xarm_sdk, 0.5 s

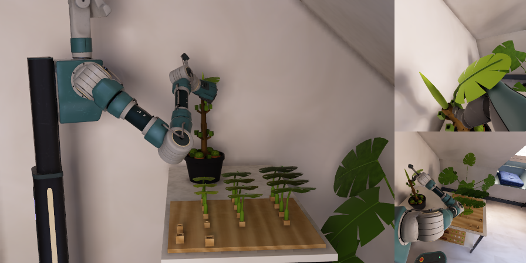R 543 53 357, 22 79 -58, 96 -27 0, 1, tips 15 36 123, 16 59 125, 7 45 63, -10 43 56, -22 42 51. Base. Camera -196 -1810 594, 35 92 -19, 93 -36 -2
arm.set_servo_cartesian([542.9, 53.2, 357.2, 179.9, -54.9, 74.2])
arm.set_gripper_position(6)
arm.move_thumb(15.3, 36.0, 123.2)
arm.move_index(15.9, 58.6, 124.8)
arm.move_middle(6.7, 44.7, 62.7)
arm.move_ring(-10.0, 43.1, 56.3)
arm.move_little(-21.8, 41.7, 50.7)
base.move(0.0, 0.0, 0.0)

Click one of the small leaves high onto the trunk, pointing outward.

arm.set_servo_cartesian([542.3, 53.2, 346.8, 180.0, -54.9, 74.2])
arm.set_gripper_position(0)
arm.move_thumb(17.0, 50.7, 117.9)
arm.move_index(18.6, 44.0, 119.2)
arm.move_middle(6.7, 44.8, 62.7)
arm.move_ring(-10.2, 43.3, 56.2)
arm.move_little(-21.0, 40.9, 51.2)
base.move(0.0, 0.1, 0.0)
